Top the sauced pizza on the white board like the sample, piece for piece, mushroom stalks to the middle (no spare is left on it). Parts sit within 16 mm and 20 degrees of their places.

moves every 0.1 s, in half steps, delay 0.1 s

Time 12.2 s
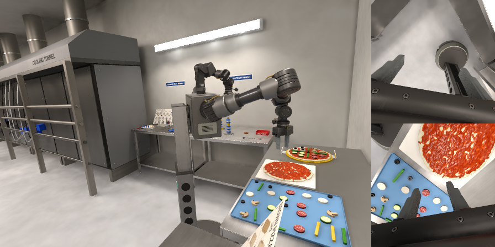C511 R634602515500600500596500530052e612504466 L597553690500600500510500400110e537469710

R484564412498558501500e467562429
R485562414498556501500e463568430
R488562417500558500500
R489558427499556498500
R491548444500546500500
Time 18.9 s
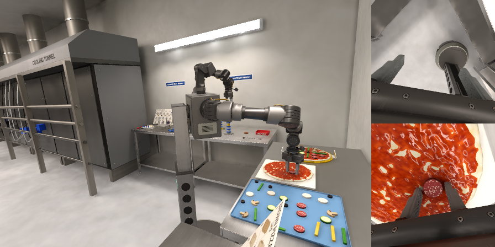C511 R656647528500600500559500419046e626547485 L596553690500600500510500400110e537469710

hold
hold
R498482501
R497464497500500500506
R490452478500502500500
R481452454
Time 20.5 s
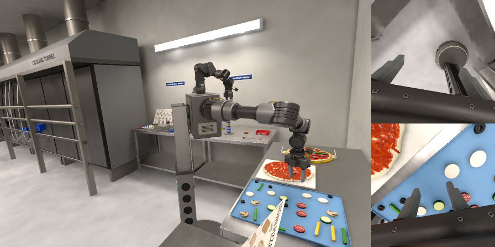C511 R636633480500600501551500414052e600536444 L596553690500600500510500400110e538469710

R458508398498506501500
R458512400
R458518400500504500500
R459524402500506500500
R462532411500506500500
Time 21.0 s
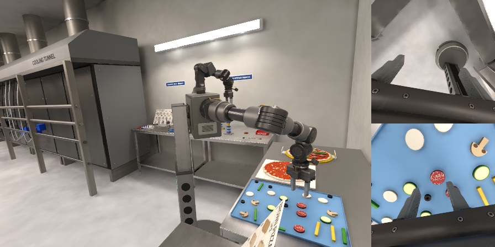C511 R625636455500600500547500412052e580538430 L596553690500600500510500400110e538469710

R468538420500506500500
R479540446
R489536470500504500500
R496524489
hold
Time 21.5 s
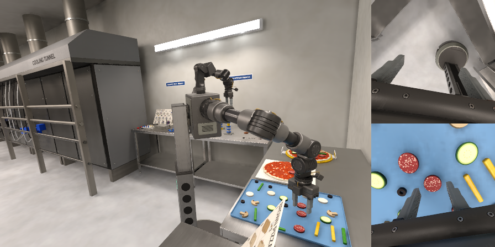C511 R619646440500600501543501410052e571541426 L596553690500600500510500400110e538469710

hold
hold
hold
R498518501
R497534503e517504507
R497532503e513502506
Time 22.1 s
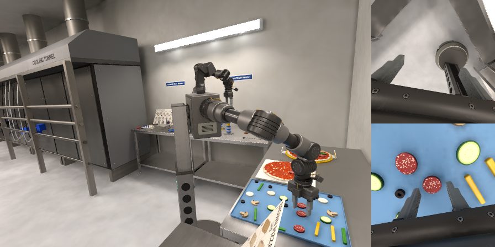C511 R618648440500600500543500410052e572541426 L596553690500600500510500400110e538469710

R501514502
hold
R500500500
R500500500499500498485
hold
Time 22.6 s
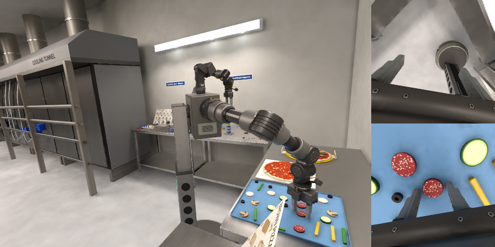C511 R618652440500600500543500410052e574542427 L596553690500600500510500400110e537469710

hold
hold
hold
hold
R500482500
R501464504
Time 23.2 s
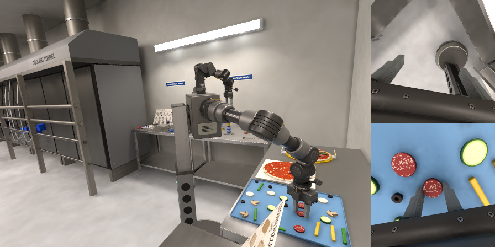C511 R618651440500600500543500410038e573542427 L596553690500600500510500400110e537469710

R506448517
R515440535
R526444561
R534454584
R538468595
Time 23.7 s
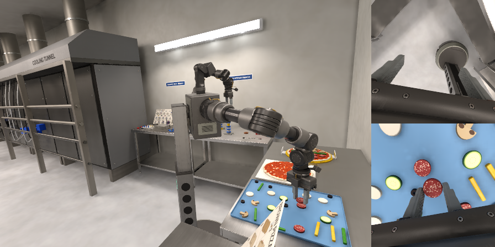C511 R622638449501600500543500410037e573539427 L596553690500600500510500400110e537469710

R541476598
R541482598e579486544
R540486601
R540490601
R540494601
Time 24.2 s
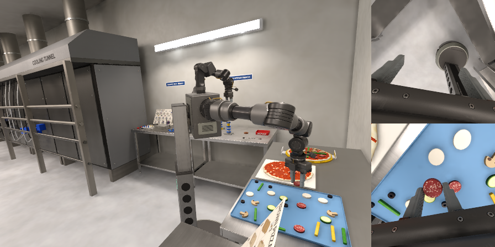C511 R633633474501600500543500410037e591536436 L597553690500600500510500400110e538468710

R542496600
R542500600
R541504598
R539508599e565504583 Le499500498
R538512595
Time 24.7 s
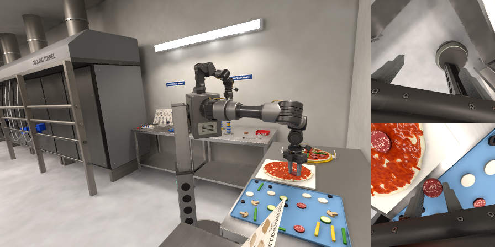C511 R643633500500600500543500410037e610537454 L597553690500600500510500400110e538468710

R534516584
R526522561
R516526539500500500500
R508518516
R502506506
